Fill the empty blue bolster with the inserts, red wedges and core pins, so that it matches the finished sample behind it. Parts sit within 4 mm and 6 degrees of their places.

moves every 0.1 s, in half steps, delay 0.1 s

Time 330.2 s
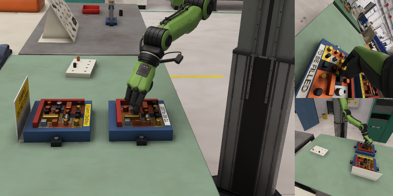C522 R496622526476597506475500403004t516533625i517558626m506545562r490543556e547559609

hold
Ri499504500
Rt500498500
Ri500504501
Ri500504501
R500498500t499494500i499509501m500500502r500499502
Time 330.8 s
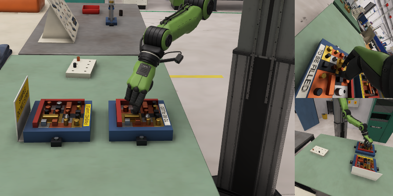C522 R496622526476597506475500403006t517531624i517560625m506545562r490543556e547559609

R497484501503502499500t498488500i498516500m500499505r500498506
R491466507503504499500t498486500i498517500m500497506r500497506
R465462526501514498500t497487500i498516500m500500505r500498506
R440474548499526496500t499496500i500501500m500500506r500499505
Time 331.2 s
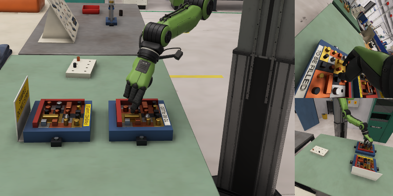C522 R495618526477597507474501404021t516523624i515573625m506544567r490541560e547559610

R423484561499532496500t500503500i500495500m500501505
R417494570501534496500i500493500m500500504
R420500575501536496500t500504500i500496500m500500502r500500501
R423500577501538496500
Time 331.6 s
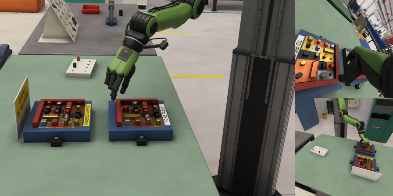C522 R481614539482598512453502412023t515520624i515573625m506544573r490540565e539559616

R427498580501538496500
R430498583503536497500
R432498588503536499500
R436498589503538499500
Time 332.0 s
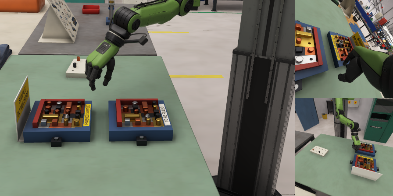C522 R465614557489598517430505429020t515522624i515571625m506543574r490540566e530558625

R440498591503538499500
R443498594503540499500
R446498597503540499500
R450500597504540499500
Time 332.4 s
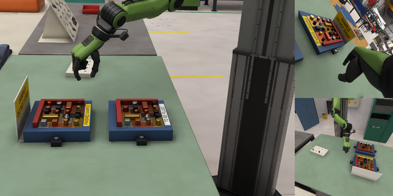C522 R452614576496598520412507452020t515522624i515571625m506544574r490540566e523555634

R455498601504540501500
R459496602503540503500
R463498603505542504500
R467498603505542504500
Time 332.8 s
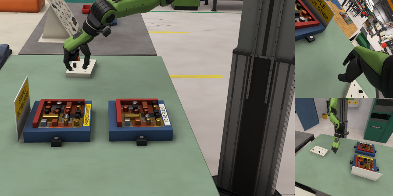C522 R442614598502597523402507481020t515522624i515571625m506544574r490540566e517552643

R472496607505542504500
R478498607506542506500
R485498605506542506500
R491500601507540505500
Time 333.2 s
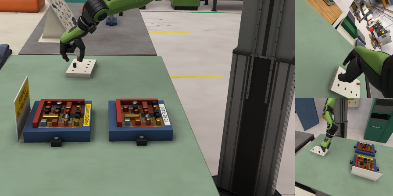C522 R435614621507597524401503514020t515522624i515571625m506544574r490540566e514549651

R492508582504526506500
R490520558502512507500
R492522533499502504500
R498518512499496502500
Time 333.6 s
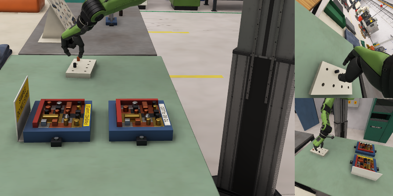C522 R433617639508596526406498534020t515522624i515571625m506544574r490540566e512547657

R501510503
hold
hold
hold
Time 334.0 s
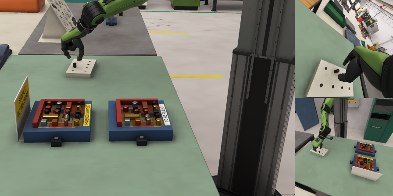C522 R433619640507597525405498533020t515522624i515571625m506544574r490540566e513547658

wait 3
R500510500498500499500t500503500i500495500
R501522498497500497500
R501526498497496497500t500503500i500495500
R503524499498490499500t500504500i500495500
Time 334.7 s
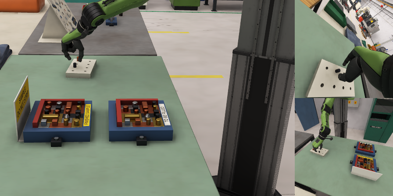C522 R433621640508597524406499533017t515524624i515568625m506544574r490540566e513547656

R502516501500490500500i500495500
R501510503500494500500t500504500i500495500
R500504500t500504500i501495500
R501502498t500504500i501495500
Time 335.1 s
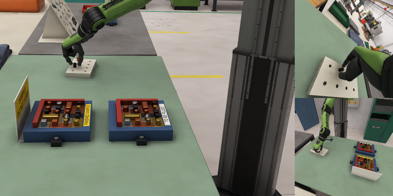C522 R433625641507597524404500527010t515528624i515563626m506544574r490540566e513548655

Rt500504500i501495500
Rt500504500i500495500
Rt500504500i500494500
Rt499500500i500498499
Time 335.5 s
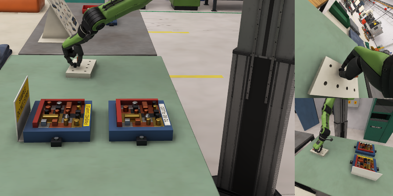C522 R433626640507597524404500527004t515532624i516558626m506544574r490540566e513548655

Rt500505498i501493497
Rt501510497i502488495m500500497r500500497
Rt502515495i503485494
Rm500500497r500500497
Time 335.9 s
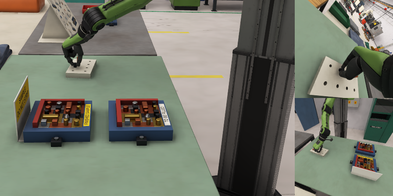C522 R433626640507597524404500527002t515533624i516556625m506544573r490540565e513548655

Rm500500497r500500497
Rt501513496m500500497
Rm500500497r500500497
Rm500500497r500501497
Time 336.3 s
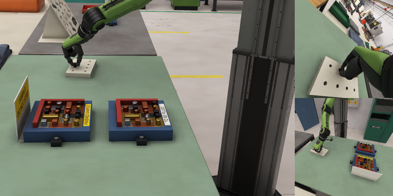C522 R433626640507597524404500527001t515534624i517556625m506544569r490540561e513548655

R501500498500498500500
Rm500500497r500501498
hold
Rt502513496m500500497r500501498
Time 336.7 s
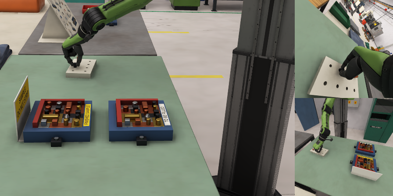C522 R433626640507597524403500526001t515534624i517556625m506544565r490541558e513548656

hold
hold
R501478498502510501500m500501499r500501499
R499456496504518501500
R500442489504520499500
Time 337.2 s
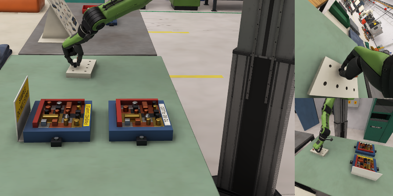C522 R433624640507597524404500529001t515534624i517556625m506544563r490542556e513548656

R503438480504516499500
R504454453501498496500
R506476430498480495500
R508492418496470494500
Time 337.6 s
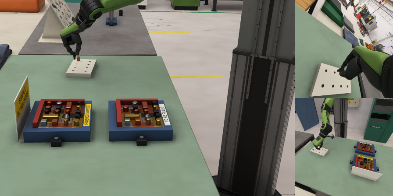C522 R433612635510596525407500536002t515534624i517556625m506545563r490543555e511546655

R510498412494466494500
R515500412496464494500
R519502413496464494500
R521502414495466496500
